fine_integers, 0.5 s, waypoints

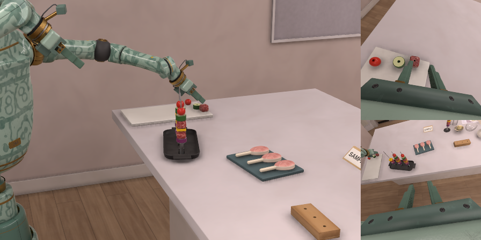R 525 -125 391, 48 52 -70, 74 -68 1, 34. L 564 658 78, 47 52 -71, 74 -67 0, 40. Base. Camera 1447 -1416 734, -40 86 -32, 91 42 -1
52467,-12503,39103,-24231,-10693,-10127,3399,56433,65845,7750,-24215,-10798,-9960,4000,0,0,0

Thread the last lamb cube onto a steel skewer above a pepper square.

52470,-12506,39099,-24230,-10695,-10119,3399,57013,69156,6495,-24029,-10916,-10021,4000,4,-2,0
